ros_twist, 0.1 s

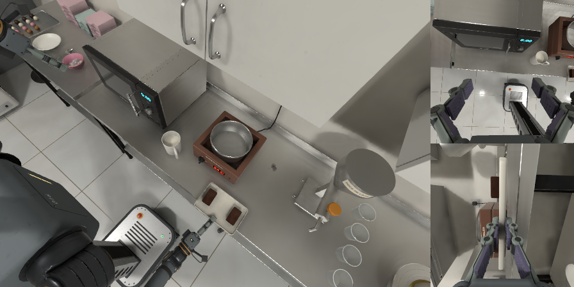R 375 -348 911, 99 -14 -3, -4 0 -100, 10. L 387 338 1376, 43 -3 -90, 10 -99 8, 106. Camera 262 -368 1860, 40 23 -89, 60 -79 7

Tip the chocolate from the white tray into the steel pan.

right_twist: {linear: {x: 0.004, y: 0.069, z: 0.075}, angular: {x: -0.05, y: 0.09, z: 0.19}}
right_gripper: {position: 0.000}
left_twist: {linear: {x: 0.000, y: 0.000, z: 0.000}, angular: {x: 0.00, y: 0.00, z: 0.00}}
left_gripper: {position: 0.106}
